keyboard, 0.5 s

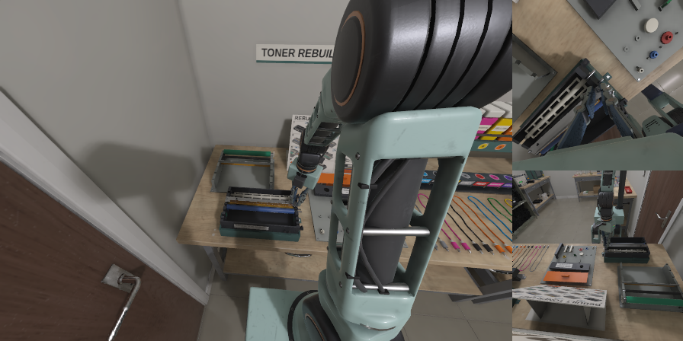R 161 556 398, 1 100 1, 83 0 -56, 14. Base. Camera 1562, 0 70 71, 100 0 0

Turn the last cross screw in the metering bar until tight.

> s1 x14
